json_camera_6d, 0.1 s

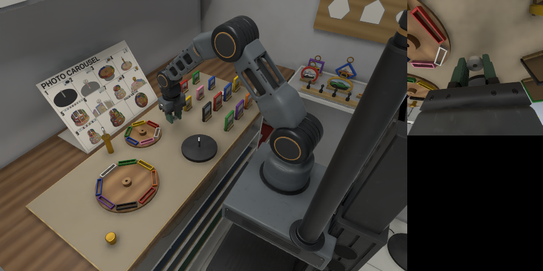R -122 -76 1097, 0 72 69, 76 -45 47, 30. Base. Camera 770, -1 -72 -69
{"arm": {"position": [-0.122, -0.076, 1.097], "rotation": [-0.649, -0.527, 0.549, 0.761, -0.449, 0.468], "gripper": 0.030}, "base": [0.000, 0.000, 0.000]}

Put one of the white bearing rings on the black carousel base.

{"arm": {"position": [-0.084, -0.059, 1.050], "rotation": [-0.649, -0.524, 0.552, 0.761, -0.449, 0.468], "gripper": 0.021}, "base": [0.000, 0.000, 0.000]}
